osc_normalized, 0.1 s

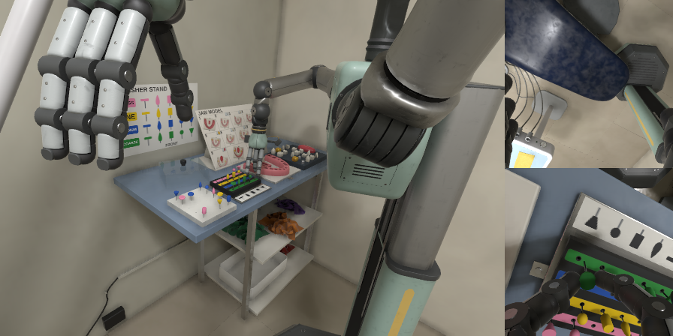R 381 -342 90, -2 11 -99, -7 99 11, 10, tips 0 -16 145, 23 82 143, 0 12 147, -23 83 143. L 319 460 457, 0 0 -100, 0 -100 0, 126, tips 0 76 145, 23 -74 147, 0 -74 147, -23 -74 147. Base. Camera 164 676 520, 21 -90 -39, -97 -25 7

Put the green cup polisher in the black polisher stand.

[-0.002, -0.020, -0.022, 0.000, 0.000, 0.000, 1.00, 0.000, 0.000, 0.000, 0.000, 0.000, 0.000, 0.000, 0.000, 0.000, 0.000, 0.000, 0.000, 0.000, 0.000, 0.000, 0.000, 0.000, 0.000, -1.00, 0.000, 0.000, 0.000, 0.000, 0.000, 0.000, 0.000, 0.000, 0.000, 0.000, 0.000, 0.000, 0.000, 0.000, 0.000]
